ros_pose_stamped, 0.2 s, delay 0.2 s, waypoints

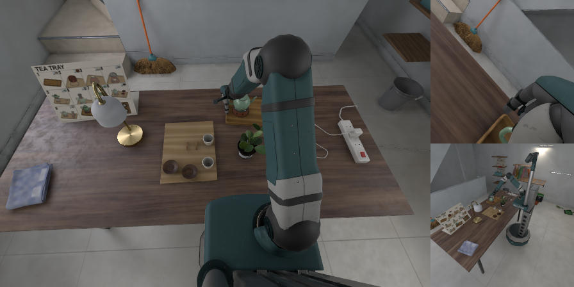R 649 126 145, 3 1 -100, 98 18 3, 61, tips 15 -5 125, 15 99 125, 6 43 74. Base. Head 0 60. Camera 6 173 848, 50 0 -87, 0 -100 0
pose: {position: {x: 0.6489, y: 0.1265, z: 0.1446}, orientation: {x: 0.639, y: 0.769, z: 0.012, w: 0.009}}
gripper: {position: 0.0612}
thumb: {thumb_x: 0.0149, thumb_y: -0.0053, thumb_z: 0.1246}
index: {index_x: 0.0149, index_y: 0.0985, index_z: 0.1254}
middle: {middle_x: 0.0061, middle_y: 0.0432, middle_z: 0.0743}
base: {forward: 0.0000, left: 0.0000, turn_left: 0.000}
head: {pan: 0.002, tilt: 1.047}

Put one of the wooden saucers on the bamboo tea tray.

pose: {position: {x: 0.5911, y: 0.2112, z: 0.1230}, orientation: {x: 0.626, y: 0.778, z: 0.050, w: -0.027}}
gripper: {position: 0.0610}
thumb: {thumb_x: 0.0149, thumb_y: -0.0052, thumb_z: 0.1246}
index: {index_x: 0.0151, index_y: 0.0982, index_z: 0.1259}
middle: {middle_x: 0.0061, middle_y: 0.0432, middle_z: 0.0744}
base: {forward: 0.0001, left: 0.0000, turn_left: 0.000}
head: {pan: 0.011, tilt: 1.044}
